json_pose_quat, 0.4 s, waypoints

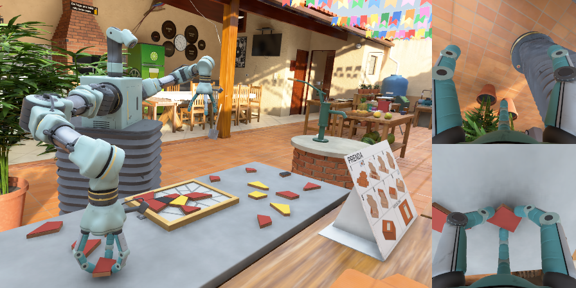R 292 -739 26, 0 0 -100, 15 -99 0, 39, tips 0 -26 146, 25 14 146, -25 14 146. L 391 279 253, 0 0 -100, 26 -97 0, 142, tips 0 82 147, 71 -41 147, -71 -41 147. Base. Camera 556 -1317 454, -5 97 -23, 100 7 6
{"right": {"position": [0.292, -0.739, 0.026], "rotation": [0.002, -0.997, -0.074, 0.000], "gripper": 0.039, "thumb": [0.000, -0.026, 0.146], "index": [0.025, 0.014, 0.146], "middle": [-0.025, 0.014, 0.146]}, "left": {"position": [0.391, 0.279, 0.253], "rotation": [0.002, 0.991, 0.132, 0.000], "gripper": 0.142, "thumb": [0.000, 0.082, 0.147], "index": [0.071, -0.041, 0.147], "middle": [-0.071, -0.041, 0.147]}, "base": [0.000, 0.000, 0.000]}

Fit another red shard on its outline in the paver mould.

{"right": {"position": [0.310, -0.659, 0.061], "rotation": [0.001, -0.994, -0.109, -0.001], "gripper": 0.024, "thumb": [0.000, -0.021, 0.144], "index": [0.017, 0.009, 0.144], "middle": [-0.017, 0.010, 0.144]}}
